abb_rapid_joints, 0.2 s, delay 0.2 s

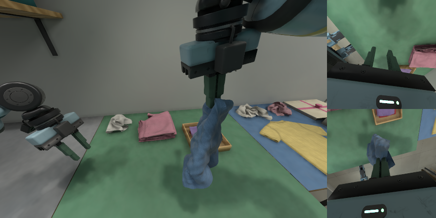R joints 156 27 -85 98 -59 116 72, 420 -138 381, 1 -21 -98, 7 -97 21, 2. L joints 125 59 -84 106 113 -88 -62, 470 244 181, -14 -34 -93, 93 -37 0, 33. Torso joints 343. Base. Head -6 34. Camera 223 -9 502, 82 -8 -56, -10 -100 0
T_ROB_R: MoveAbsJ [155.6,26.6,-84.8,98.2,-59.3,116.3,72.4], vmax, fine, tool0;
T_ROB_R: g_MoveTo 2.3;
T_ROB_L: MoveAbsJ [124.9,58.6,-84.1,106.3,113.4,-88.3,-62.3], vmax, fine, tool0;
T_ROB_L: g_MoveTo 32.7;
Set_torso [343.2];
Set_base [0.0,0.0,0.0];
Set_head [-5.6,34.3];

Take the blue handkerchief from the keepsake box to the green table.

T_ROB_R: MoveAbsJ [154.5,26.0,-82.5,98.5,-62.0,115.6,57.3], vmax, fine, tool0;
T_ROB_R: g_MoveTo 4.8;
T_ROB_L: MoveAbsJ [123.4,60.1,-82.7,105.8,116.9,-85.5,-61.8], vmax, fine, tool0;
Set_base [-0.1,-0.1,0.0];
